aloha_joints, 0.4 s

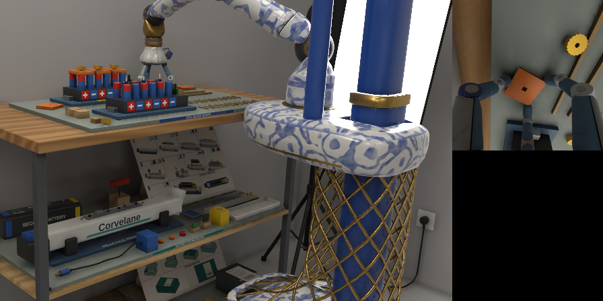R joints -29 56 -34 67 30 66 -167, 634 118 887, 0 0 -100, -95 30 0, 64, tips 0 -39 146, 35 20 146, -35 20 146. Torso joints 519. Base. Camera -918 1400 1186, 66 -71 -24, -72 -69 5
[-0.513, 0.972, -0.590, 1.175, 0.528, 1.143, -2.919, 0.45, 0.000, -0.039, 0.146, 0.035, 0.020, 0.146, -0.035, 0.020, 0.146, 0.519, 0.000, 0.000, 0.000]

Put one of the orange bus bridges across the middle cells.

[-0.513, 0.950, -0.595, 1.161, 0.512, 1.174, -2.908, 0.35, 0.000, -0.038, 0.146, 0.030, 0.018, 0.146, -0.030, 0.018, 0.146, 0.519, 0.000, 0.000, 0.000]
